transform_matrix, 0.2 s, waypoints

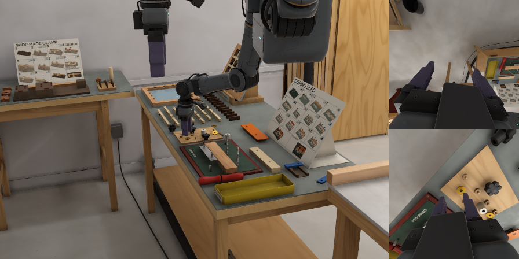R 316 -602 56, 0 0 -100, -29 -96 0, 42. L 371 466 632, 0 0 -100, 0 -100 0, 94. Base. Camera 314 1497 883, -2 -93 -36, -100 3 -2
right matrix: 0.956 -0.293 -0.002 0.316 -0.293 -0.956 0.002 -0.602 -0.002 -0.001 -1.000 0.056; gripper: 0.042
left matrix: 1.000 0.000 0.000 0.371 0.000 -1.000 -0.001 0.466 0.000 0.001 -1.000 0.632; gripper: 0.094
base: 0.000 0.000 0.000

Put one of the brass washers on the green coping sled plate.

right matrix: 0.966 -0.260 0.000 0.313 -0.260 -0.966 -0.002 -0.619 0.000 0.002 -1.000 0.052
left matrix: 1.000 0.001 0.000 0.371 0.001 -1.000 0.000 0.466 0.000 0.000 -1.000 0.632
